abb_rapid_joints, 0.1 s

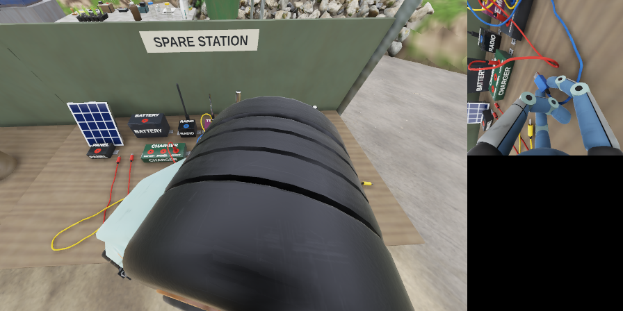R joints -73 26 119 -78 58 -39, 277 384 43, 71 -9 -69, -69 9 -72, 21, tips 0 28 101, 13 4 147, -14 -2 144. Torso joints 141. Base. Head -3 54. Camera 57 206 582, 58 -3 -81, -5 -100 0
MoveAbsJ [-72.8,26.1,119.3,-78.2,57.9,-39.1], vmax, fine, tool0;
g_MoveTo 21.5;
Set_thumb [0.0,28.1,101.4];
Set_index [13.2,4.3,146.6];
Set_middle [-14.1,-1.8,144.4];
Set_torso [141.4];
Set_base [0.0,0.0,0.0];
Set_head [-2.9,54.4];

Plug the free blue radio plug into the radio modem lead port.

MoveAbsJ [-71.8,25.5,113.7,-76.0,58.6,-39.9], vmax, fine, tool0;
g_MoveTo 6.5;
Set_index [-5.7,-1.2,136.3];
Set_middle [3.3,-1.1,136.6];
Set_base [0.0,0.1,0.0];
Set_head [-3.0,54.3];
